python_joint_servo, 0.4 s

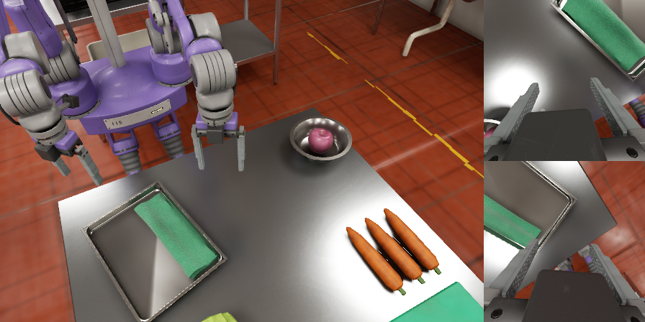R joints 1 4 102 1 83 43, 411 -180 976, -1 1 -100, -70 -71 0, 80. L joints -5 20 96 2 77 -25, 531 118 977, 8 -5 -100, -50 -87 1, 80. Torso joints 284. Camera 1007 -34 1576, -59 25 -77, 43 90 -4
right.servo_j([0.016, 0.061, 1.775, 0.017, 1.442, 0.756])
right.gripper.move(0.080)
left.servo_j([-0.087, 0.345, 1.669, 0.035, 1.349, -0.443])
left.gripper.move(0.080)
torso.move(0.284)

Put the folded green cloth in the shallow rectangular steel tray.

right.servo_j([0.036, 0.032, 1.758, 0.007, 1.431, 0.662])
left.servo_j([-0.063, 0.298, 1.667, 0.022, 1.352, -0.377])
